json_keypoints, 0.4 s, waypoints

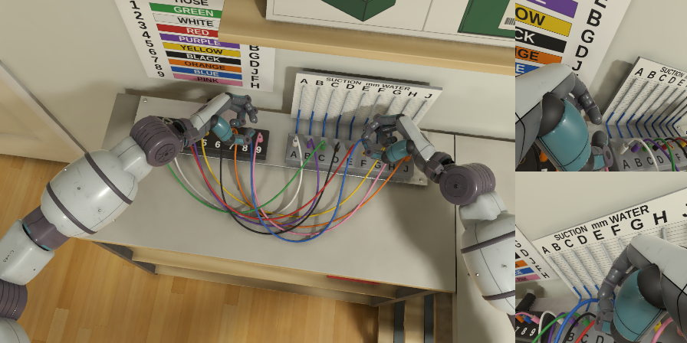R 942 -179 140, -1 83 -56, 100 1 0, 0, tips 22 50 134, 28 66 136, 9 56 78. L 935 81 139, 1 -82 -57, -100 -2 1, 3, tips 24 -41 133, 27 -75 135, 9 -54 93. Base. Camera 478 -9 1094, 34 6 -94, 16 -99 -1
{"right": {"points": [943.0, -278.1, 207.5, 931.7, -178.9, 140.3, 951.7, -178.6, 140.3], "thumb": [21.6, 50.1, 134.2], "index": [27.6, 66.2, 136.4], "middle": [8.9, 56.5, 77.8]}, "left": {"points": [933.9, 178.8, 208.1, 923.7, 80.3, 139.4, 946.8, 80.7, 139.1], "thumb": [24.2, -41.1, 133.1], "index": [26.6, -74.9, 135.2], "middle": [8.6, -54.2, 93.2]}, "base": [0.0, 0.0, 0.000]}

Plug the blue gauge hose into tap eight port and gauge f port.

{"right": {"points": [941.8, -280.1, 205.1, 930.4, -181.7, 136.5, 950.5, -181.5, 136.4], "thumb": [25.8, 62.0, 127.3], "index": [29.6, 55.4, 130.1], "middle": [8.9, 56.4, 77.6]}, "left": {"points": [933.6, 178.8, 207.1, 922.9, 79.8, 139.0, 947.0, 80.3, 138.8], "index": [26.6, -75.8, 135.3], "middle": [8.6, -54.1, 93.1]}, "base": [-0.2, -0.1, 0.000]}
